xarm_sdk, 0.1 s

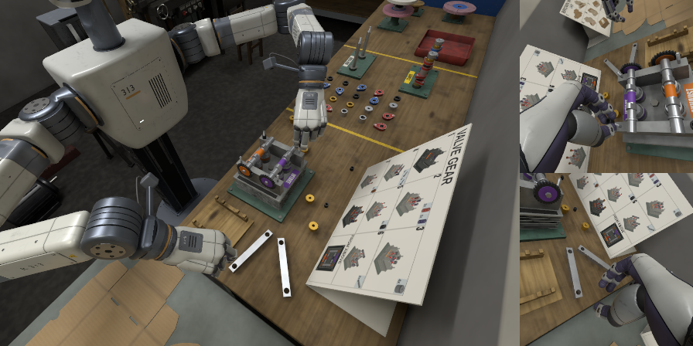R 559 -214 136, 0 -1 -100, 76 65 -1, 24, tips 15 28 124, 23 66 125, 6 67 125, -10 40 66, -21 39 60. L 549 144 170, 0 0 -100, -50 86 0, 4, tips 15 -38 124, 24 -56 126, 6 -58 125, -10 -41 61, -22 -40 55. Camera 765 -271 657, -40 44 -80, 80 60 -6
right.set_servo_cartesian([559.4, -214.1, 135.7, -179.7, 0.2, 130.2])
right.set_gripper_position(210)
right.move_thumb(15.3, 27.6, 124.3)
right.move_index(23.4, 66.0, 125.3)
right.move_middle(6.4, 66.7, 125.3)
right.move_ring(-9.8, 40.0, 65.8)
right.move_little(-21.2, 39.3, 59.7)
left.set_servo_cartesian([549.3, 143.8, 170.4, -180.0, 0.0, -149.8])
left.set_gripper_position(35)
left.move_thumb(15.3, -38.1, 124.3)
left.move_index(23.8, -56.4, 125.5)
left.move_middle(6.1, -57.5, 125.2)
left.move_ring(-10.3, -41.3, 61.0)
left.move_little(-21.6, -40.4, 54.8)

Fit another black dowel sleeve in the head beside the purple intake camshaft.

right.set_servo_cartesian([559.5, -214.2, 135.8, -179.7, 0.2, 130.2])
right.set_gripper_position(212)
right.move_thumb(15.2, 27.7, 124.3)
right.move_index(23.4, 65.8, 125.3)
right.move_middle(6.4, 66.6, 125.3)
right.move_ring(-9.8, 40.1, 65.5)
right.move_little(-21.6, 38.7, 59.3)
left.set_servo_cartesian([549.1, 144.7, 168.4, -179.9, 0.0, -149.8])
left.set_gripper_position(0)
left.move_thumb(15.9, -43.1, 123.3)
left.move_index(23.4, -54.1, 124.7)
left.move_middle(6.0, -55.2, 124.1)
left.move_ring(-10.5, -41.5, 60.9)
left.move_little(-21.1, -39.8, 55.4)
